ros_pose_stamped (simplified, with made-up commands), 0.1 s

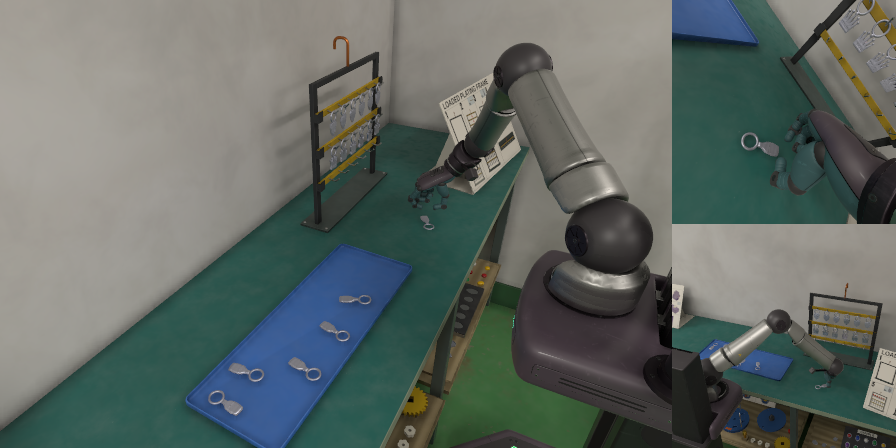R 460 -418 809, 3 -5 -100, 93 38 1, 15, tips 18 25 106, 17 68 108, 6 43 74, -10 40 66, -21 39 60. Base. Camera 148 719 1496, 40 -74 -54, -89 -46 -1
pose: {position: {x: 0.4596, y: -0.4180, z: 0.8088}, orientation: {x: 0.558, y: 0.829, z: -0.014, w: 0.029}}
gripper: {position: 0.0153}
thumb: {thumb_x: 0.0175, thumb_y: 0.0254, thumb_z: 0.1060}
index: {index_x: 0.0173, index_y: 0.0681, index_z: 0.1077}
middle: {middle_x: 0.0057, middle_y: 0.0435, middle_z: 0.0742}
ring: {ring_x: -0.0097, ring_y: 0.0402, ring_z: 0.0664}
little: {little_x: -0.0209, little_y: 0.0390, little_z: 0.0596}
base: {forward: 0.0000, left: 0.0000, turn_left: 0.000}

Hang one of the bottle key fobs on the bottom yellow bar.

pose: {position: {x: 0.4632, y: -0.4148, z: 0.8049}, orientation: {x: 0.478, y: 0.877, z: -0.015, w: 0.030}}
gripper: {position: 0.0154}
thumb: {thumb_x: 0.0169, thumb_y: 0.0247, thumb_z: 0.1057}
index: {index_x: 0.0172, index_y: 0.0680, index_z: 0.1076}
middle: {middle_x: 0.0056, middle_y: 0.0435, middle_z: 0.0744}
ring: {ring_x: -0.0098, ring_y: 0.0409, ring_z: 0.0660}
little: {little_x: -0.0206, little_y: 0.0391, little_z: 0.0596}
base: {forward: -0.0002, left: 0.0002, turn_left: 0.000}
